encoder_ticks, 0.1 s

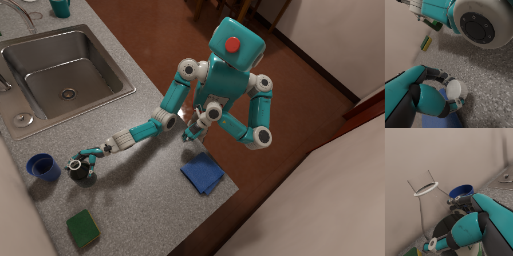R joints 46 11 33 75 -35 -37 100, 476 -429 124, 95 -21 -22, -21 -98 0, 60, tips 10 -7 81, 14 65 83, 3 61 83, -9 62 81, -19 62 71. L joints 79 8 -79 121 48 -88 61, 260 -99 79, 0 0 -100, -71 71 0, 22, tips 9 -15 82, 15 -47 83, 4 -46 83, -6 -27 37, -14 -27 34. Torso joints 382. Camera 643 -200 787, -52 14 -85, -11 97 22
2574,2172,2419,2900,1653,1625,3184,60,10,-7,81,14,65,83,3,61,83,-9,62,81,-19,62,71,2946,2141,1149,3428,2591,1043,2745,22,9,-15,82,15,-47,83,4,-46,83,-6,-27,37,-14,-27,34,382

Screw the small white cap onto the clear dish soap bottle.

2569,2174,2417,2892,1648,1632,3197,45,11,22,82,14,52,85,3,52,82,-8,56,81,-18,62,71,2940,2139,1155,3426,2589,1038,2739,7,13,-42,70,14,-31,78,3,-32,76,-6,-27,38,-14,-27,34,385
